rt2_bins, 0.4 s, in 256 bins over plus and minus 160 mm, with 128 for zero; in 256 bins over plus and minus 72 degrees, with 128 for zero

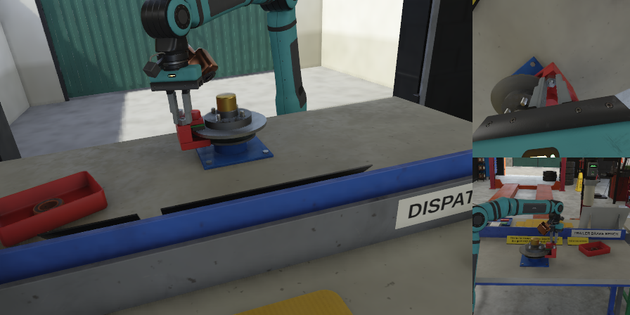R 403 -563 124, 0 0 -100, -59 -81 0, 19. Camera 1168 -785 371, -82 38 -42, 45 89 -8

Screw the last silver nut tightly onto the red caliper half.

0 128 128 128 128 128 127 181
